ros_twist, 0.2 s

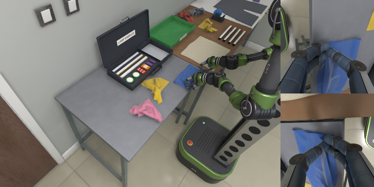R 360 -114 825, 42 0 -91, -91 1 -42, 0, tips 0 -5 146, 12 3 148, -12 3 147. L 358 95 825, 43 1 -90, 90 2 43, 0, tips 0 5 145, 12 -3 147, -12 -5 147. Base. Camera 115 1000 1761, 37 -52 -77, -77 -63 5

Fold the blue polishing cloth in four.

right_twist: {linear: {x: 0.000, y: 0.000, z: 0.000}, angular: {x: 0.00, y: 0.00, z: 0.00}}
right_gripper: {position: 0.000}
right_thumb: {thumb_x: 0.000, thumb_y: -0.011, thumb_z: 0.006}
right_index: {index_x: 0.000, index_y: 0.012, index_z: 0.003}
right_middle: {middle_x: 0.000, middle_y: 0.014, middle_z: 0.001}
left_twist: {linear: {x: 0.000, y: 0.000, z: 0.000}, angular: {x: 0.00, y: 0.00, z: 0.00}}
left_gripper: {position: 0.000}
left_thumb: {thumb_x: 0.000, thumb_y: 0.010, thumb_z: 0.002}
left_index: {index_x: 0.000, index_y: -0.011, index_z: -0.001}
left_middle: {middle_x: 0.000, middle_y: -0.008, middle_z: 0.002}
cmd_vel: {linear: {x: 0.000, y: 0.000}, angular: {z: 0.00}}
